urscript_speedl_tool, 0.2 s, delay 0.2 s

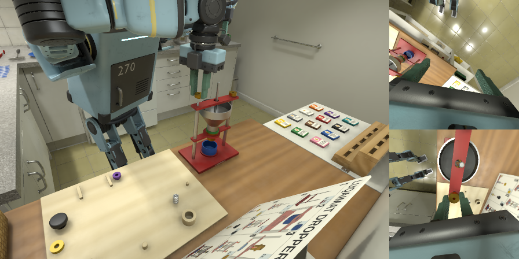R 27 225 523, 0 100 0, 83 0 -55, 24. L 106 139 889, 0 100 0, 49 0 87, 110. Base. Camera 488, 4 56 83, 100 -6 0

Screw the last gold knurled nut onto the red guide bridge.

speedl(in_tool([-0.001, 0.001, 0.025, 0.03, -0.03, 0.00]), a=5) # right
rq_move(217) # right
speedl(in_tool([0.000, 0.000, 0.000, 0.00, 0.00, 0.00]), a=5) # left
rq_move(0) # left
set_base([0.000, 0.000, 0.00])
